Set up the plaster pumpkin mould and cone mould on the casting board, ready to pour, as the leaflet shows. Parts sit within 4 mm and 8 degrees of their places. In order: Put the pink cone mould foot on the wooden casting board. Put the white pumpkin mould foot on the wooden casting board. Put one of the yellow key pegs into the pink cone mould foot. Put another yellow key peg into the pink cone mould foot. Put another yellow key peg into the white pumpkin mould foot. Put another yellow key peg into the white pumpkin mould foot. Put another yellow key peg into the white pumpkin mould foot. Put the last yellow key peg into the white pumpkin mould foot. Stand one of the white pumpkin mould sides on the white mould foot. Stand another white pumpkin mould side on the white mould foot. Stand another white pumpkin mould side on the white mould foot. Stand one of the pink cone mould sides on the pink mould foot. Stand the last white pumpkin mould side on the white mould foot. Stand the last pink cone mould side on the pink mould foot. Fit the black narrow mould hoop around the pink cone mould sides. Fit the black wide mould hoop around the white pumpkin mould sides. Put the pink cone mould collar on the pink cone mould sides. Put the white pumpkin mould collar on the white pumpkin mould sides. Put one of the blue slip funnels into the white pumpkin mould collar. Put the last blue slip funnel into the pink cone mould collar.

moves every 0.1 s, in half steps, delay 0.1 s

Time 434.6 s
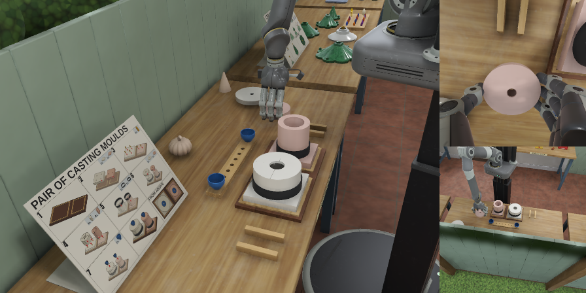C533 R544672581502600500465500406106t500433676i530554678m500562678r470553678e577507581

R534420423
R528432411496502494500
R523442401496502494500
R513458392496504494500
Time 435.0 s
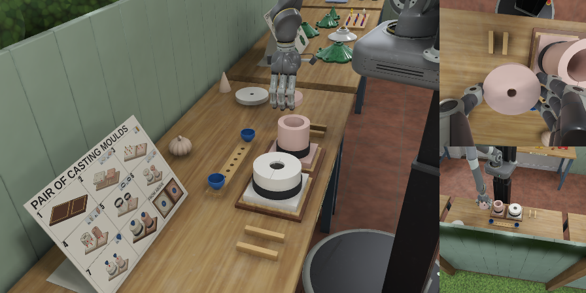C533 R550656566504600499464501407106t500433676i530554678m500562678r470553678e582495572

R505474386
R497492386498502494500
R495506396e454508458
R494516424496502498500e457516472
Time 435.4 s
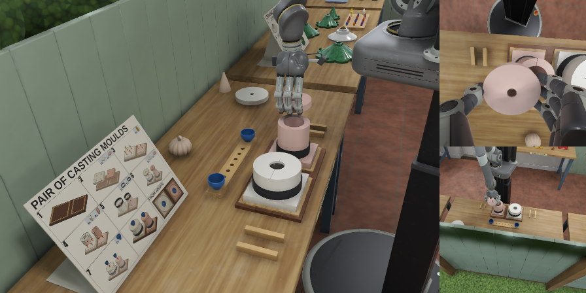C533 R552650539508600498462501408106t500433676i530554678m500562678r470553678e575489555

R496522456e463518480
R499514480498500500500
hold
R500498500
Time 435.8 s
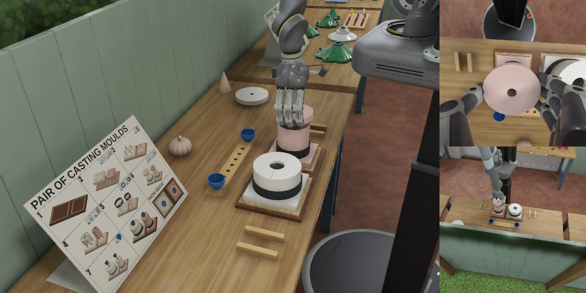C533 R551654530509600497461501408106t500433676i530554678m500562678r470553678e570491552

hold
hold
hold
hold
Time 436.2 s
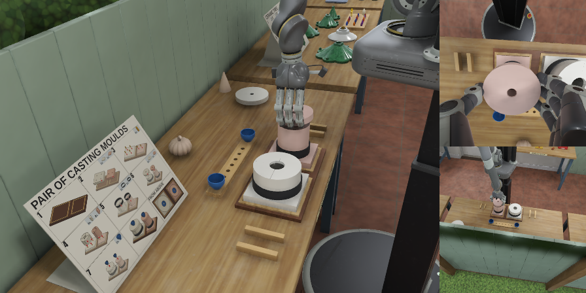C533 R551654530509600497461500408106t500433676i530554678m500562678r470553678e570491552

R500502500
R498506502496500500500
R496508502
R498508502498500500500
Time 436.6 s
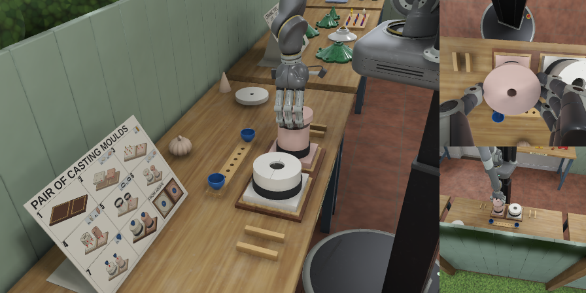C533 R550655530509599495461499408106t500433676i530554678m500562678r470553678e569493554

R500508500
R498504500
R496502502
R496500504
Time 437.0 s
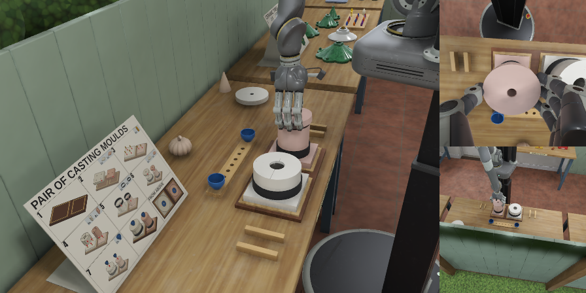C533 R550657530509599495461498408106t500433676i530554678m500562678r470553678e568494555

R496500502
R496500502500500502500
R498500502502500504500
R502504500504500508500
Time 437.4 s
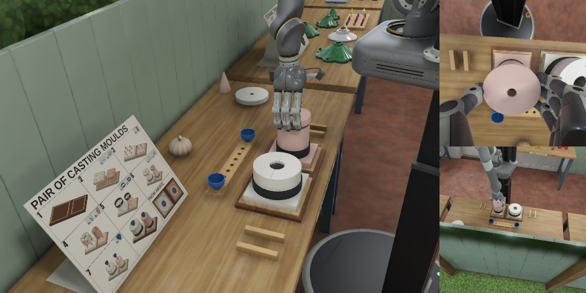C533 R549657531507600495461498408106t500433676i530554678m500562678r470553678e567494553

R504506498506500510500
R504504496504500508500
R504504496502500506500
R504504500
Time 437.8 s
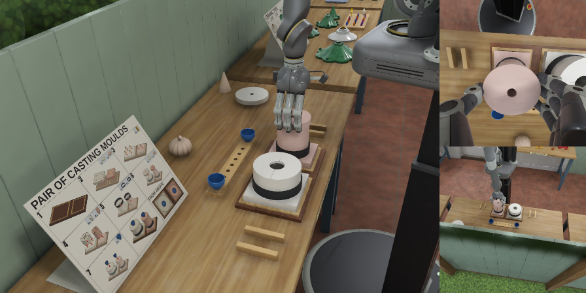C533 R550658530501600498461498408106t500433676i530554678m500562678r470553678e564491539

hold
hold
Rt500521500i500488499m500488500r500487499
R502504500t500508501i500495500m500495500r500495500
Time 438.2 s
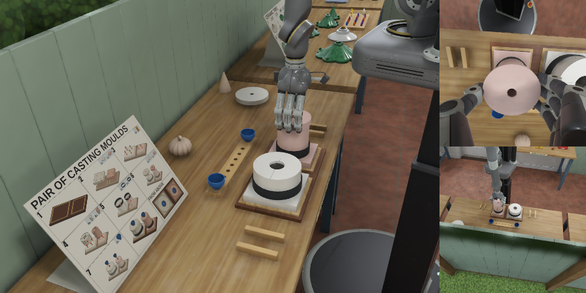C533 R550658530500600498461498408106t500433676i530554678m500562678r470553678e564491537

Rt500499500i500501500m500501500r500501500
R502504500t500498500i500502500m500502500r500502500
Rt500498500i500503500m500503500r500503500
R502502500500500500500t500497500i500504500m500504500r500504500
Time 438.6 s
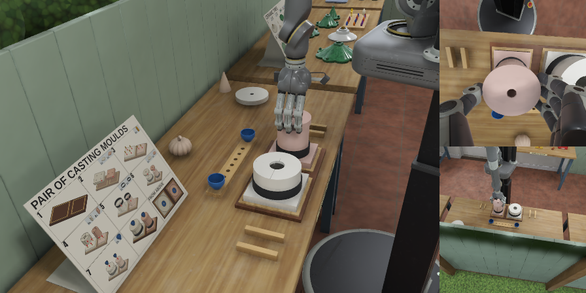C533 R550659530500600498461498408111t500430675i530556678m500564678r470556678e563492537

Rt500490500i500515500m500511500r500516500
Rt500494500m500509500
Rt500498500m500504500
Rm500499500r500503500
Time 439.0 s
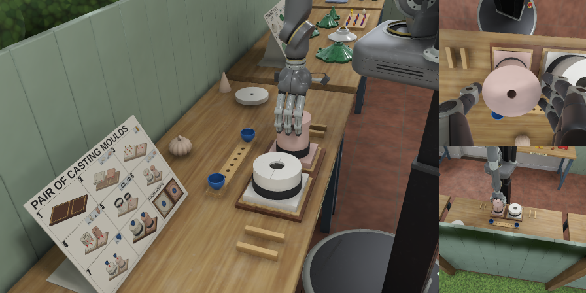C533 R550659530500600498461498408126t500424676i530569679m500573678r470570678e563492536

Rt500502500
R500498500t500499500i500503500m500501500r500502500
R500480500t500490500i500511500m500510500r500510500
R500462504t500481500i500518500m500515500r500518500
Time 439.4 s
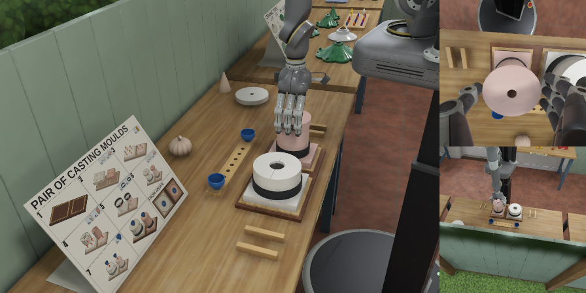C533 R550657530500600498461498408129t500423676i530575679m500576678r470575678e565490539

R501454528t500484500m500511501r500514500
R500456552i500508500m500508500r500508500e567476563
R496470584e560484555
R495484610i500501500r500501500e547496556
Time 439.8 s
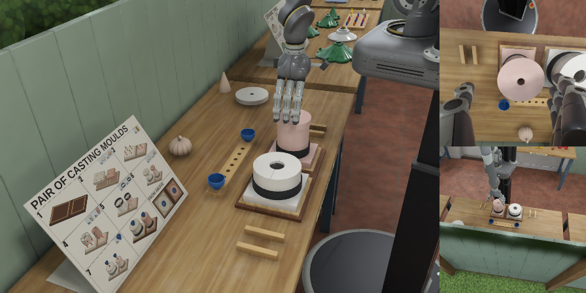C533 R550648541500600498461499408152t500408676i530590678m500590678r470590678e579485552

R494496626500498500500e541508568
R492502632
R490508630502498500500
R488512628
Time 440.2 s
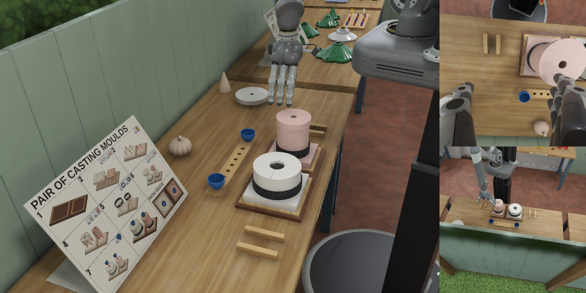C533 R548648569500600498463498407152t500407676i530591678m500590678r470590678e588489568

R488518626502498500500
R486522627
R484526625
R482528623502498500500
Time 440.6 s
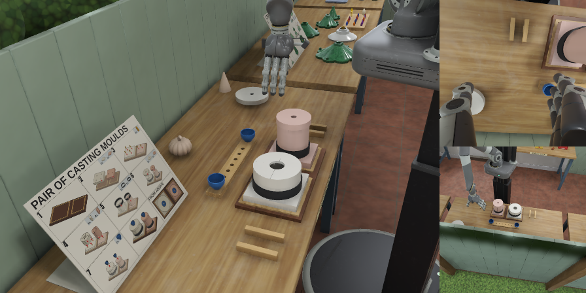C533 R545652594500600498463498407152t500407676i530591678m500590678r470590678e593496581

R478532621
R474536621
R473542617504498500500
R469548615
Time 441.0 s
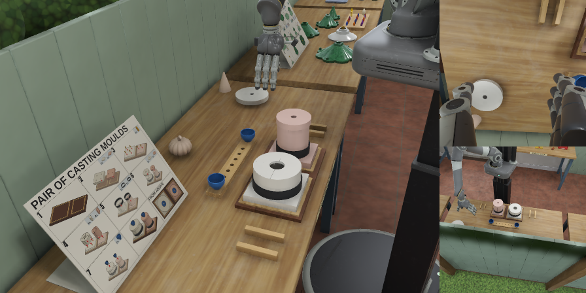C533 R541660621501600498465498406152t500407676i530591678m500590678r470590678e595510594

R461556608
R455562602504498502500
R452568586
R449570568
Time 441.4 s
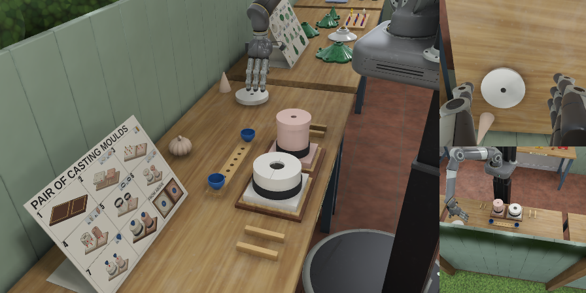C533 R531674646500600499466499406152t500407676i530591678m500590678r470590678e589537605

R454560544
R465542524
R480522509
hold
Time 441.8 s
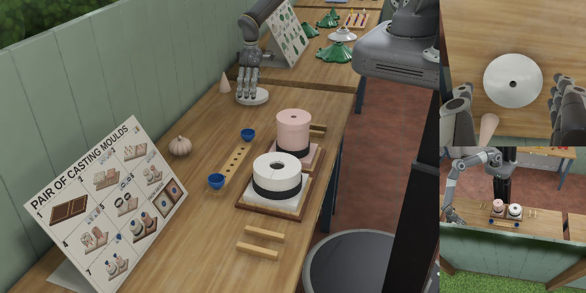C533 R524684653500600499466499406152t500407676i530591678m500590678r470590678e583552606

R498500500
hold
hold
hold
hold
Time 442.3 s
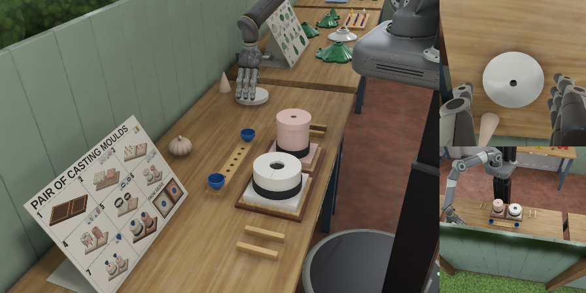C533 R524684653500600500466500406152t500407676i530591678m500590678r470590678e583552606

R500512498500498500500
R500526496
R502536496
R500536500
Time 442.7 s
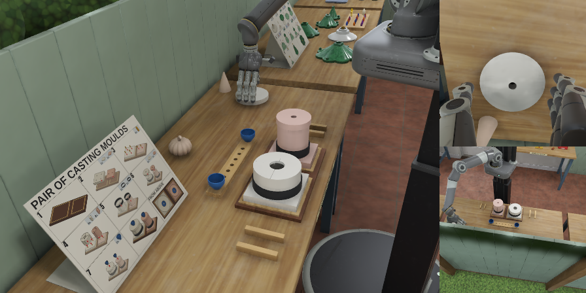C533 R524689653500600500467500406152t500407676i530591678m500590678r470590678e582556606

R500528500
R500518500
R500508500500500500500
hold
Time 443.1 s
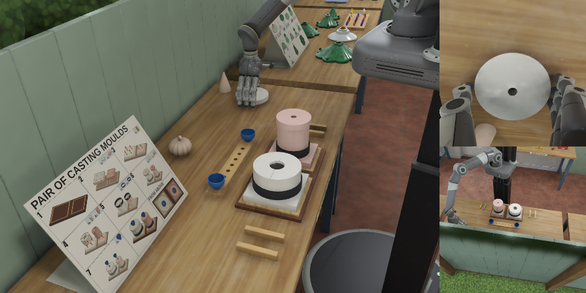C533 R524694653500600500467500406152t500407676i530591678m500590678r470590678e582560606

hold
Rt500505500i500496500m500496500r500496500
Rt500512500i500488500m500488500r500488500
Rt500512500r500489500
Rt500508500i500490499m500490499r500490499
Rt500501502i500502500m500499501r500502500
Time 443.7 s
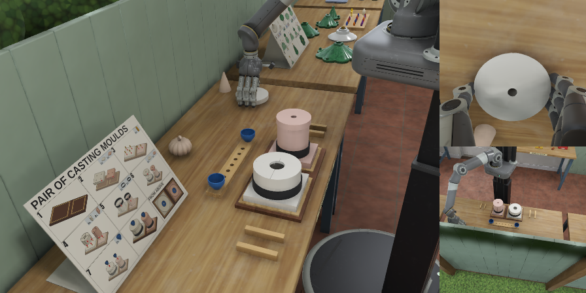C533 R524694653500600500467500406143t500416676i530579679m500583678r470578679e582560606

Rt500510505i500499502m500493504r500499502
Rt500521506i500494503m500489504r500494503
Rt500523505i500491503m500486504r500490503
Rt500523503i500490501m500483503r500490501
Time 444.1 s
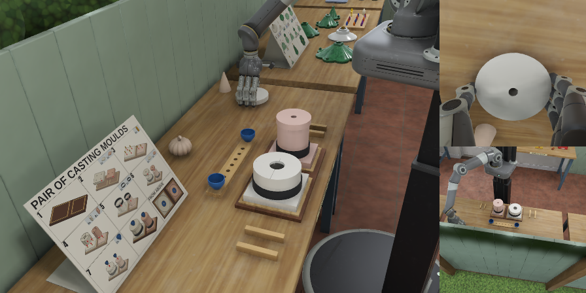C533 R524693653500600500467500406142t500418678i530578680m500583678r470578680e582560606

Rm500482503
hold
Ri500491502
hold
R500496498
R500480494
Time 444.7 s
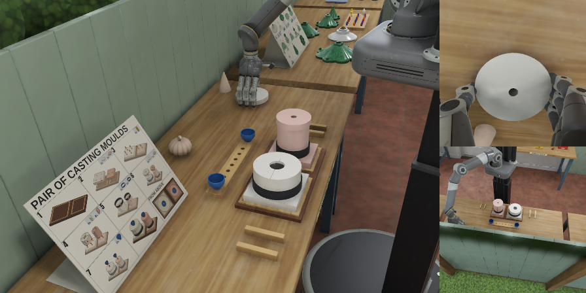C533 R524694653500600500467500406141t500418677i530577679m500582678r470577679e582560606

R501458486
R502434460
R503422430
R504426410498500498500
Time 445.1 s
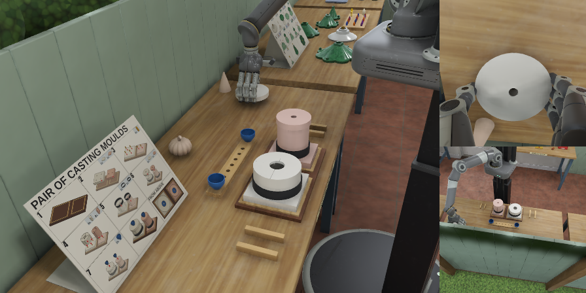C533 R524686648500600500467500406141t500418677i530578679m500583678r470577679e583550605

R505434400498502498500
R505442394498502498500
R507444392
R505448390498502498500e498430462
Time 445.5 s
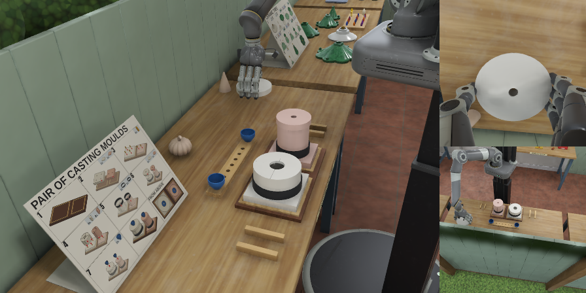C533 R525670624501600500466500406141t500418677i530578679m500583678r470577679e582523596

R505452390e496436458
R503456388496500498500e488440451
R505458388e486444449
R505460386498502498500e486448447
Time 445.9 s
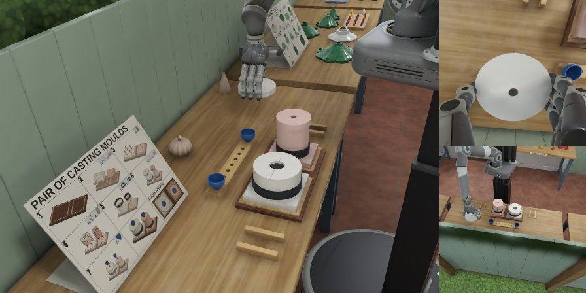C533 R526660600501600499465500406141t500418677i530578679m500583678r470577679e580508585

R505462386
R505464386498500498500
R505466386498500496500
R505470386
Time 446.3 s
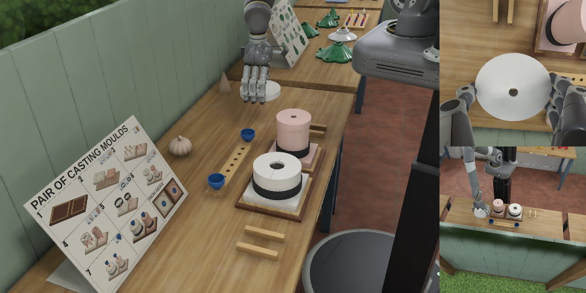C533 R528652575503600499464500407141t500418677i530578679m500583678r470577679e577497571

R505472384498502498500
R505474382
R505476384
R505480384498500498500m500481504
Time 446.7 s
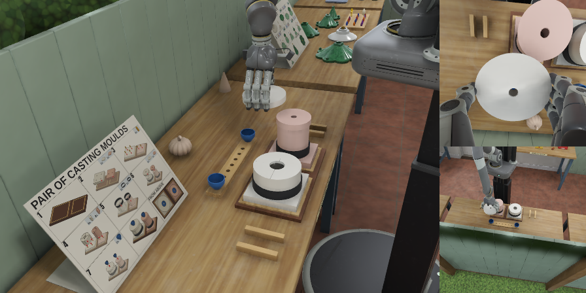C533 R529646549504600499463500407141t500418677i530578679m500583678r470577679e574490557

R505484384
R507488382498502498500
R507494382
R505500382498500498500
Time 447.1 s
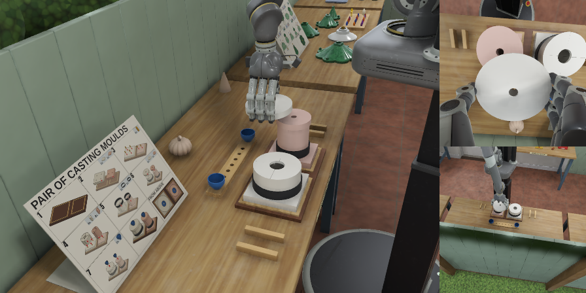C533 R530644526505600499462501407141t500418677i530578679m500583678r470577679e571488546

R505508384
R505522386
R507536390498502498500
R504556408
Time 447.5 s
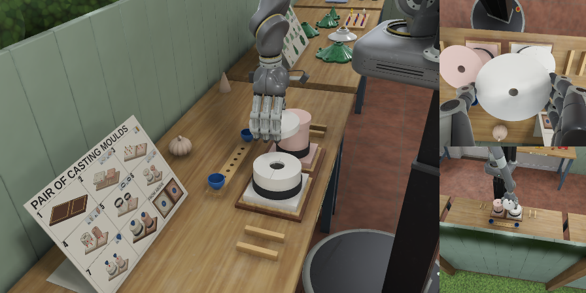C533 R531648497506600498462501408141t500418677i530578679m500583678r470577679e560492528

R503572432
R504566462
R503546486
R500522498498500502500
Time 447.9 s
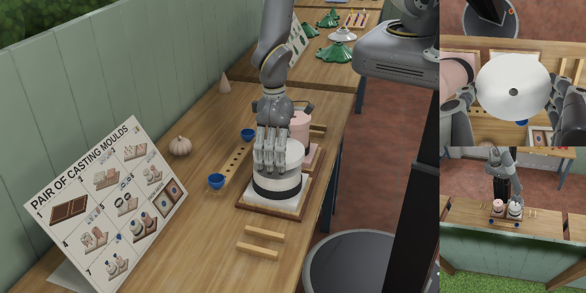C533 R532662484507600498461501408141t500418677i530578679m500583678r470577679e550503516

hold
hold
hold
hold
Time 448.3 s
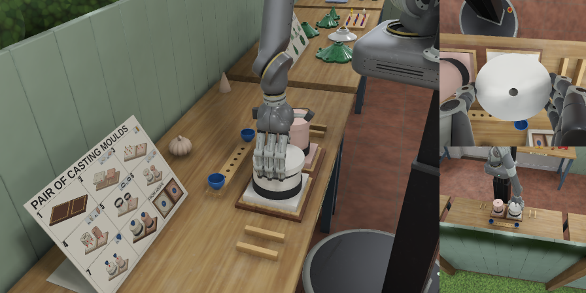C533 R532664484506600497461500408141t500418677i530578679m500583678r470577679e550503516

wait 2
R502500504498500500500
R502502506498500498500
R500504508498500498500
R498506504t500521504m500480504r500490502
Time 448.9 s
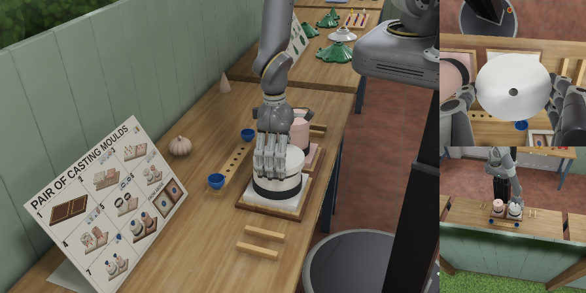C533 R532664485507600496461500408141t500418677i530578679m500583678r470577679e549504518

R498506502
R498502502
R496500502
R494500504
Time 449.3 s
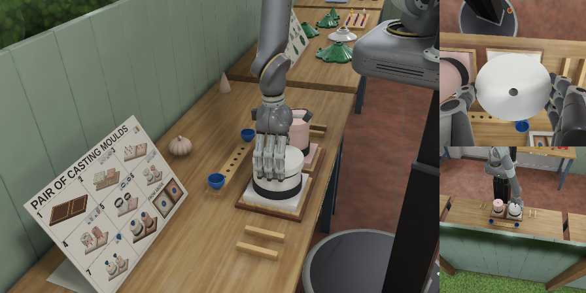C533 R531666485507600496461499408141t500418677i530578679m500582678r470577679e548505518

hold
R498500502500500502500
R500500500502500504500
R502502498504500506500
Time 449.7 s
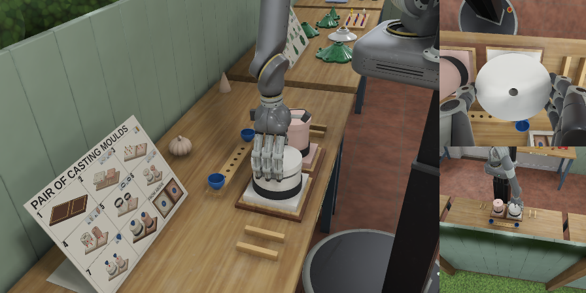C533 R530666486506600496461499408141t500418677i530578679m500582678r470577679e548505517

R504504498504500508500
R504502498502500506500
R504502498502500504500
hold
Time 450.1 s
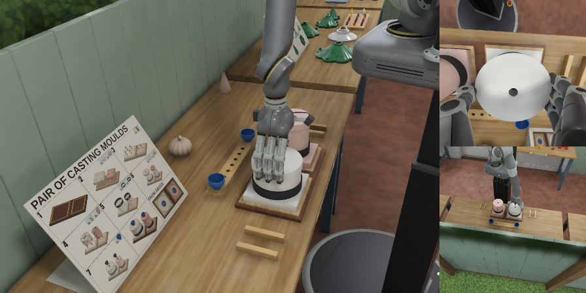C533 R531667486502600498461499408141t500418677i530577679m500582678r470577679e550504509

hold
R502500500t500517504i500493502m500483504r500492502
R502504500t500507502i500497501m500493502r500497501
Rt500499500i500501500m500501500r500501500
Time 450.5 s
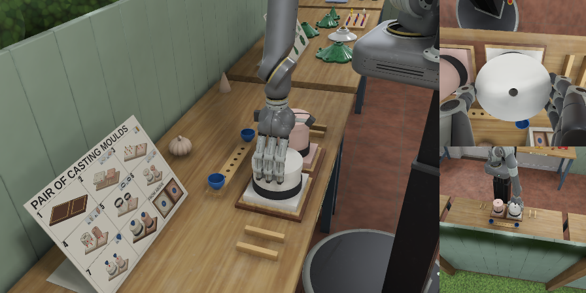C533 R531667486501600499461500408142t500418677i530578680m500583678r470577679e550504508

Rt500498500i500502500m500502500r500502500
Rt500498500i500503500m500503500r500503500
Rt500497500i500504500m500503500r500504500
Rt500496501i500508500m500505500r500508500
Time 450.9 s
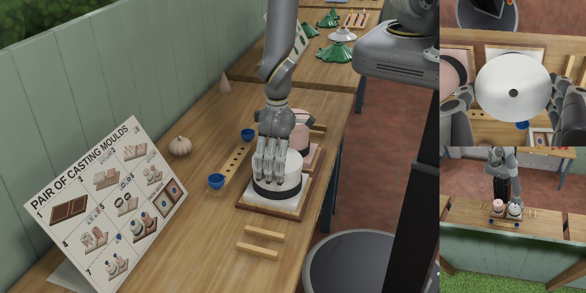C533 R531668486501600499461499408149t500414676i530581679m500586678r470580679e550504508

Rt500493499i500508499r500508499
Rr500506499
R500498500t500497499i500502499
R500488500t500499500i500502499r500502500
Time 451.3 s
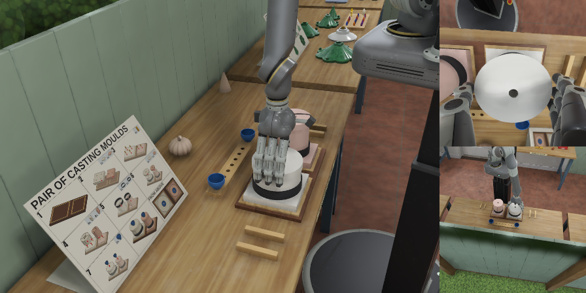C533 R531668486501600499461499408152t500408676i530589679m500591678r470589678e550504508

R500478500
R500476502i500501500
R502480502
R500488500
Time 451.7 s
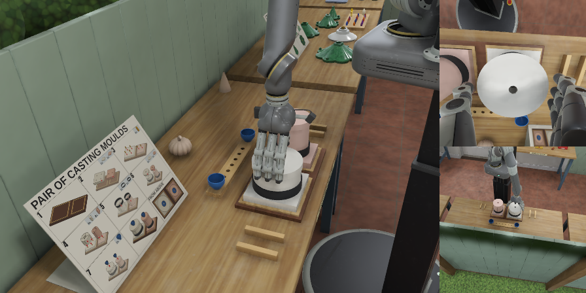C533 R531664486501600499461499408152t500407676i530591678m500591678r470591678e552501511

hold
hold
hold
R498494502t500509500i500491500m500491500r500492500
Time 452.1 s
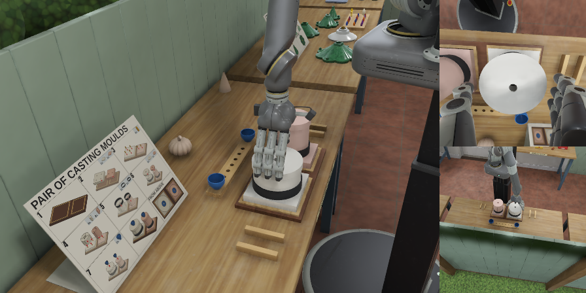C533 R531663486501600499461499408152t500407676i530591678m500591678r470591678e552500511

R492488502t500512500i500488500m500487500r500488500
R482486503t500511500i500489500m500488500r500490500
R474486505500498500500t500509499i500490499m500489500r500490499
R462488506t500507499i500489499m500488500r500490499
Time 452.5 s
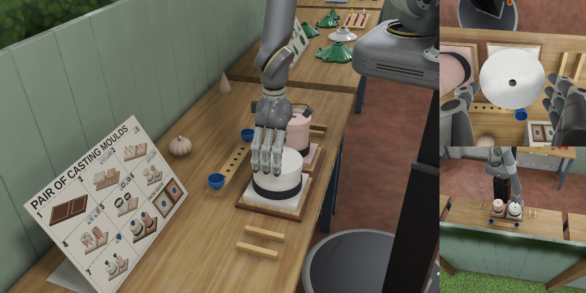C533 R527660486501600499461499408132t500420676i530576679m500575678r470577679e553500515

R452490508t500507500i500489500m500488500r500490500
R444494509500498500500t500507500i500488500m500488500r500489500
R440496509t500507500i500488500m500488500r500488500
R436500509500498502500t500508500i500488500m500488500r500489500
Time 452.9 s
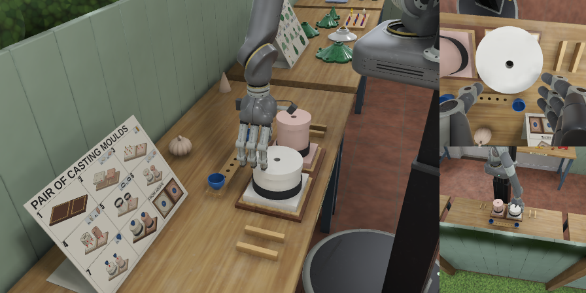C533 R515658488501600499463500407108t500429676i530561678m500560678r470562678e550503521

R436504509t500509500i500488500m500488500r500488500
R437510511500498500500t500510500i500488500m500489500r500488500
R437514511500498500500t500510500i500495500m500495500r500490500
R438520509500498502500t500511500i500496500m500496500r500495500
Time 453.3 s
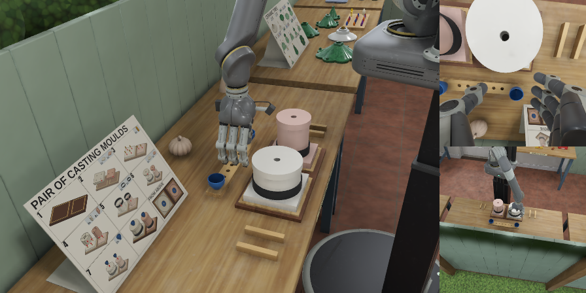C533 R501660490502600499464500407086t500439676i530548678m500547678r470548678e545510525

R442524509502498502500t500511500r500497500
R448530510502498502500t500510500i500498500
R454536508500498502500t500501500i500497500m500498500r500497500
R464542506500498502500t500507499i500494499m500495499r500494499
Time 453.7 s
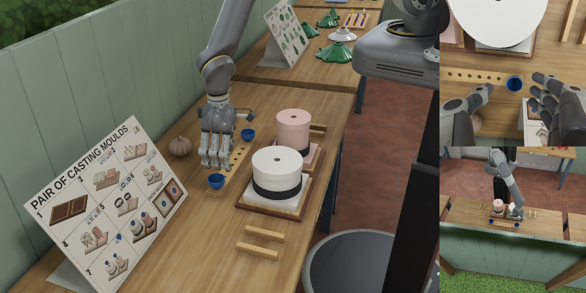C533 R489667492501600500466500406074t500449676i530546678m500545678r470546678e539520526

R474542505500498502500t500502500i500499500m500499500r500499500
R484536501t500509499i500497500m500497500r500497500
R492530502t500501500i500503500m500503500r500503500
R498522502i500502500
